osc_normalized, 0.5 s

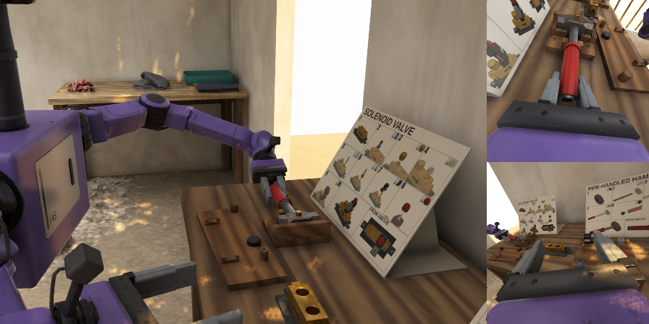R 432 -413 1029, 86 50 -7, 50 -87 -2, 94. L 591 290 850, 16 -88 -45, -98 -18 0, 33. Base. Camera 457 -832 1329, 4 95 -32, 100 -4 0

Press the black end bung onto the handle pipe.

[-0.010, -0.008, 0.001, 0.000, 0.000, 0.000, -1.00, 0.004, -0.012, 0.061, 0.006, 0.002, 0.004, -0.02, 0.000, 0.000, 0.003]
